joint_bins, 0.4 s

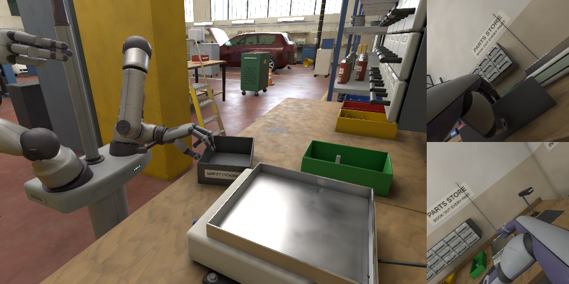R joints -36 -49 145 -74 29 137, 286 -238 370, 64 73 -25, 76 -65 6, 106, tips 16 -12 136, 28 115 137, 6 116 138, -11 31 88. L joints -47 50 118 61 -86 -31, 519 7 51, 75 18 -64, -63 -14 -77, 30, tips 17 -28 137, 25 -75 138, 5 -75 138, -11 -31 88. Camera 853 -633 391, -40 83 -39, 90 43 -2

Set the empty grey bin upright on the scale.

128 128 128 128 128 128 255 128 128 128 128 128 128 128 128 128 128 128 128 128 128 128 128 128 128 49 128 124 128 127 133 128 128 132 128 128 128 128
